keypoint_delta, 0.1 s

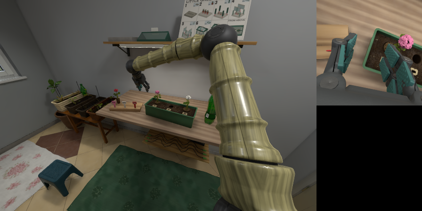R -118 329 827, 20 84 51, 93 0 -36, 57. Base. Head -28 31. Camera 578, 0 52 86, 100 0 0

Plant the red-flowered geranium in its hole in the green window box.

R475509515481491509488491529 B500500500 E501500
